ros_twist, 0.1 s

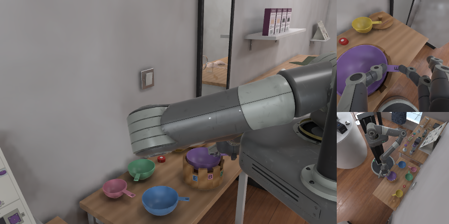R 531 -79 120, 63 -26 -74, -37 -93 2, 29, tips 0 -27 175, 30 96 176, 0 25 177, -30 96 176. Base. Camera -271 518 678, 86 -37 -35, -40 -92 -2

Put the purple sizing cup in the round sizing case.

twist: {linear: {x: 0.000, y: 0.000, z: -0.016}, angular: {x: 0.00, y: 0.00, z: 0.00}}
gripper: {position: 0.014}
thumb: {thumb_x: 0.000, thumb_y: 0.000, thumb_z: 0.000}
index: {index_x: 0.000, index_y: 0.000, index_z: 0.000}
middle: {middle_x: 0.000, middle_y: 0.000, middle_z: 0.000}
ring: {ring_x: 0.000, ring_y: 0.000, ring_z: 0.000}
cmd_vel: {linear: {x: 0.000, y: 0.000}, angular: {z: 0.00}}
